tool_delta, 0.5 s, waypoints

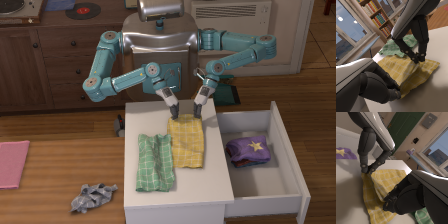R 5 1339 1553, 14 99 -7, 45 -13 -88, 0, tips 15 38 126, 22 50 126, 4 50 126. L 106 1338 1554, -14 99 -8, 37 13 92, 0, tips 15 -38 125, 21 -50 125, 4 -49 126. Base. Camera 1600, -1 65 76, 100 2 0

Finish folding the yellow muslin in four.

R458594432500500500501t500510497i499494498m500497499 L470396435500500500500t501491497i499505498m500503499 B500500500
